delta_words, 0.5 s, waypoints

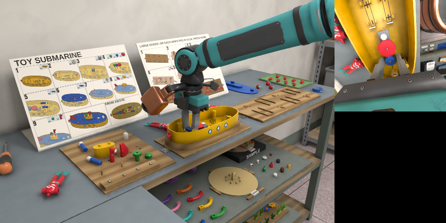R 72 420 892, 0 100 -1, 63 0 -78, 34. Base. Camera 460, 0 38 93, 100 1 0

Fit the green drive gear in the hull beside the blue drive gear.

R left 26 up 53 near 22 B500500500
